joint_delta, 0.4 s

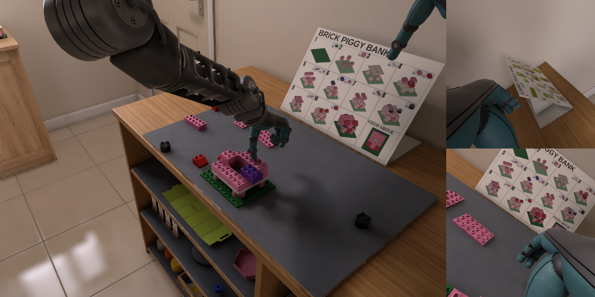R joints 53 41 -130 113 -6 -20 43, 158 -60 95, -1 5 -100, 1 100 5, 75, tips 14 1 124, 24 91 125, 7 91 126, -10 40 66. L joints 66 21 -81 115 32 -98 85, 459 -29 406, 0 0 -100, -100 0 0, 96, tips 15 12 123, 21 -106 124, 4 -106 125, -13 -107 122. Torso joints 605. Base. Camera 680 -590 614, -66 49 -58, 60 80 -1

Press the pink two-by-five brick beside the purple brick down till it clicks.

R463509525465463534509499t503502501i500501499m500500500r500500500 L501500502502502497500500 T498 B500500500
